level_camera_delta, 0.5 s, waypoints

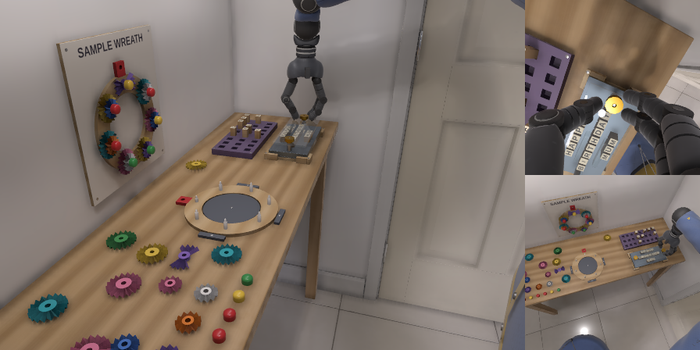R 132 406 1260, 1 100 0, 100 -1 7, 28, tips 0 -26 177, 15 25 178, -15 24 178. Base. Camera 478, 0 45 89, 100 0 0

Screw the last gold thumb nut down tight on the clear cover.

R501500497499395500499t500500500i500500500m500500500
